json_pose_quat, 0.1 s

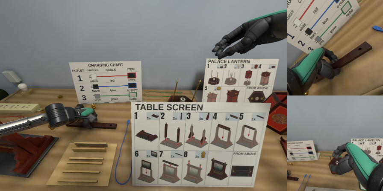R 487 -237 1181, 16 61 -77, 97 -25 1, 28, tips 15 25 125, 24 68 126, 6 68 125, -10 41 66, -22 39 59. L 486 274 815, 0 5 -100, -100 7 0, 20, tips 16 -28 124, 24 -64 125, 7 -64 125, -10 -40 63, -21 -39 57. Base. Head 0 30. Camera 160 0 1276, 78 0 -63, 0 -100 0
{"right": {"position": [0.487, -0.237, 1.181], "rotation": [0.205, -0.743, -0.577, -0.269], "gripper": 0.028, "thumb": [0.015, 0.025, 0.125], "index": [0.024, 0.068, 0.126], "middle": [0.006, 0.068, 0.125], "ring": [-0.010, 0.041, 0.066], "little": [-0.022, 0.039, 0.059]}, "left": {"position": [0.486, 0.274, 0.815], "rotation": [0.016, -0.683, 0.730, 0.016], "gripper": 0.020, "thumb": [0.016, -0.028, 0.124], "index": [0.024, -0.064, 0.125], "middle": [0.007, -0.064, 0.125], "ring": [-0.010, -0.040, 0.063], "little": [-0.021, -0.039, 0.057]}, "base": [0.000, 0.000, 0.000], "head": [-0.001, 0.524]}

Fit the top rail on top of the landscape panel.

{"right": {"gripper": 0.029, "index": [0.023, 0.068, 0.126]}, "left": {"position": [0.486, 0.274, 0.816], "rotation": [0.016, -0.684, 0.729, 0.016], "gripper": 0.006, "thumb": [0.017, -0.051, 0.116], "index": [0.022, -0.051, 0.121], "middle": [0.006, -0.052, 0.120], "ring": [-0.010, -0.040, 0.060], "little": [-0.020, -0.039, 0.055]}}
